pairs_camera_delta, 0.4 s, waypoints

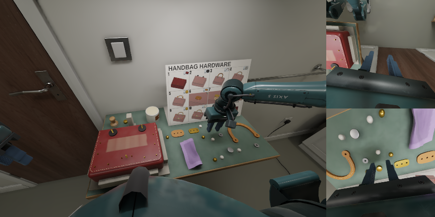R 229 92 522, 0 73 68, -99 9 -9, 30. L -393 138 304, -1 73 69, -100 1 -2, 39. Base. Head -10 43. Camera 481, 0 -73 -68

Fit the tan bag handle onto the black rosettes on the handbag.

R: position x=+105 y=+17 z=+24 rotation rx=+0.0 ry=+1.1 rz=+0.7 | L: position x=+0 y=+0 z=+0 | base forward=+0 left=+0 turn_left=+0.0
